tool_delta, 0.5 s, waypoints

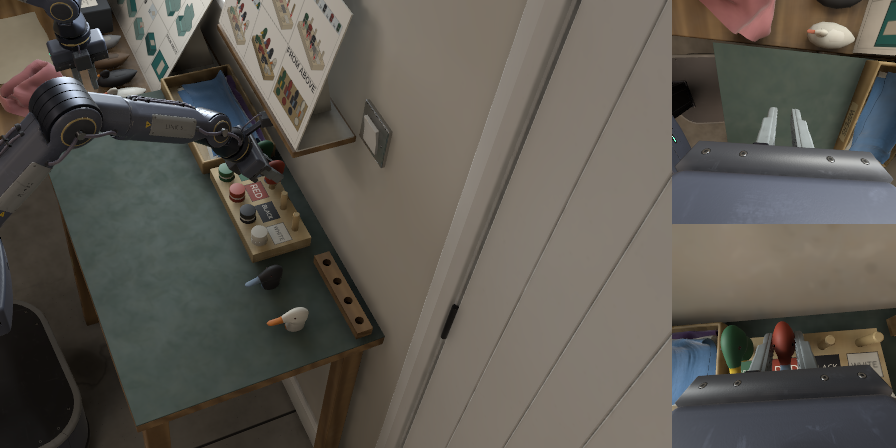R 7 1282 1205, 58 77 27, 43 0 -90, 27. L -405 1232 1372, 8 100 4, 90 -9 43, 18. Base. Camera 1362, 8 76 64, 99 -11 0

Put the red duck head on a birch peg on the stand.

R498500502500500500514 L500500500 B500500500
